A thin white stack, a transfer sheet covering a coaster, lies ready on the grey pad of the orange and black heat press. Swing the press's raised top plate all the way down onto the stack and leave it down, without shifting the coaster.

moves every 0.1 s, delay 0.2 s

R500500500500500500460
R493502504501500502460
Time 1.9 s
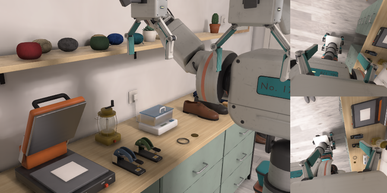C517 R505536468500600500423500564144e511503546 L563538408500600500423500563144e632493365

R481506510501499505460
R465512520502499509460
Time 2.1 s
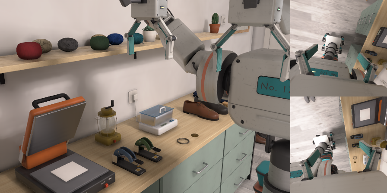C517 R505536468500600500423500564143e511503546 L563538408500600500423500563144e632493365

R449517529503498512460
R439522535504498515460
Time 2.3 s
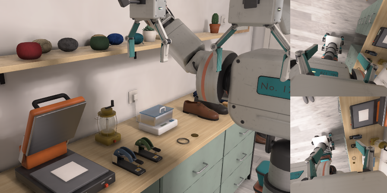C517 R501537470496600501423497563103e511504547 L563538408500600500423500563144e632493364

R433524538505497516460
R431525539505497517475e501525524
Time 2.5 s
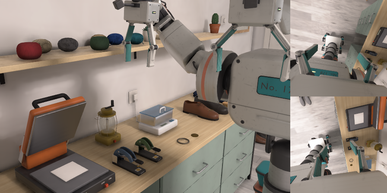C517 R492540475489599502422491562063e512506551 L563538408500600500423500563144e632493364

R430525539506497517500e500527523
R429526539506497518500
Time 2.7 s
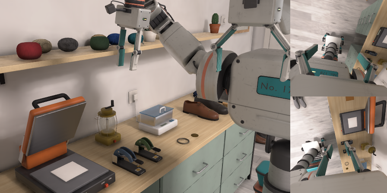C517 R481544481481598504423483561038e512510555 L563538408500600500423500563144e632493364

R429526538506497518500
R429527538505498518500
